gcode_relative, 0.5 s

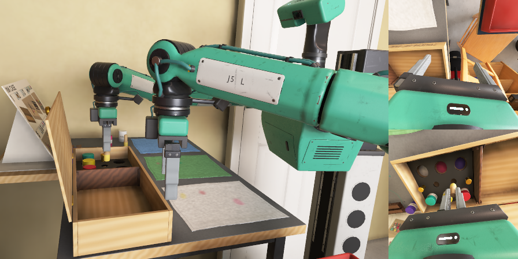R 688 28 109, 0 -1 -100, -23 97 0, 13. L 526 400 150, 0 0 -100, 0 100 0, 110. Base. Camera 565 925 351, -15 -97 -20, -99 14 6

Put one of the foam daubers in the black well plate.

T1 G91 G1 X0.4 Y1.9 Z-21.0 A0.0 B0.0 C0.0 S9.1
